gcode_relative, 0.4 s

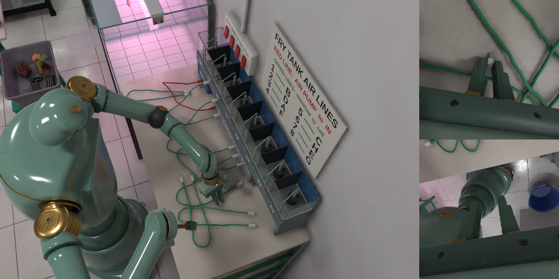R 356 -243 255, -7 26 -96, 24 -93 -27, 26. L 559 -61 17, 22 -36 -90, -85 -53 0, 12. Base. Camera 463 -591 1351, 5 52 -85, 100 -7 2

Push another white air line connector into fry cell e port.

T2 G91 G1 X0.0 Y0.2 Z41.9 A0.0 B0.0 C0.0 S0.3
